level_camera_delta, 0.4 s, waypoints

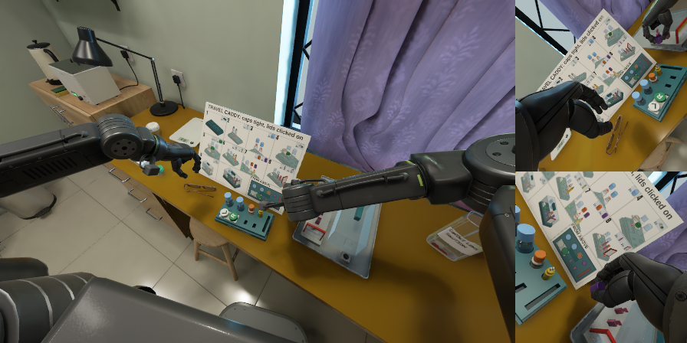R 90 500 300, 1 100 0, 13 0 99, 9, tips 12 28 104, 19 49 105, 4 50 105, -8 36 47, -18 35 43. L -197 404 352, 0 100 0, -69 0 -73, 20, tips 12 -23 104, 20 -56 105, 6 -56 105, -9 -34 56, -18 -33 50. Base. Head 14 49. Camera 1368, 0 75 66, 100 0 0

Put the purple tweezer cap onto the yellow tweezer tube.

R423501508500499500491t502520492i499488495m501490496r500500500l500500500 L499500500500500500501t500500500i500501500r500500500l501500500 B500500500 E499500
